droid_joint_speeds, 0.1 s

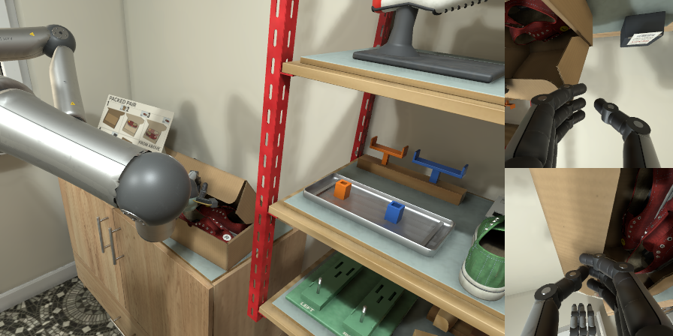R joints 66 72 -121 118 38 -12 -118, 552 -233 236, 85 47 -25, -22 -12 -97, 0, tips 0 -9 144, 23 -4 142, 0 6 147, -23 2 146. L joints 95 3 -138 118 -22 -92 64, 540 -25 252, 94 -24 -24, 27 96 8, 11, tips 0 17 144, 23 -12 146, 0 -12 145, -23 -12 146. Torso joints 860. Base. Camera -59 -926 755, 70 56 -44, 65 -76 6

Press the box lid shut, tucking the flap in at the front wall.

[-0.07, -0.07, 0.00, -0.10, 0.06, 0.04, 0.01, 1.00, 0.000, 0.000, 0.000, 0.000, 0.000, 0.000, 0.000, 0.000, 0.000, 0.000, 0.000, 0.000, 0.41, 0.90, 1.03, 0.18, -0.72, 1.70, -0.70, 0.90, 0.000, 0.000, 0.000, 0.000, 0.000, 0.000, 0.000, 0.000, 0.000, 0.000, 0.000, 0.000, -0.001, 0.000, 0.000, 0.00]
